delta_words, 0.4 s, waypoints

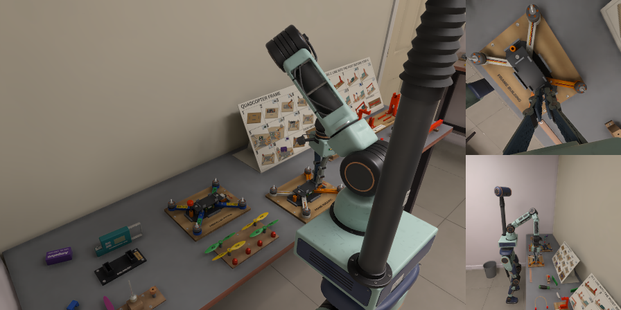R 314 768 1068, 0 100 0, -34 0 94, 8. Base. Camera 833, -1 53 85, 100 1 0

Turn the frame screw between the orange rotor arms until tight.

R left 2 away 2 ccw 19 open 5 B500500500
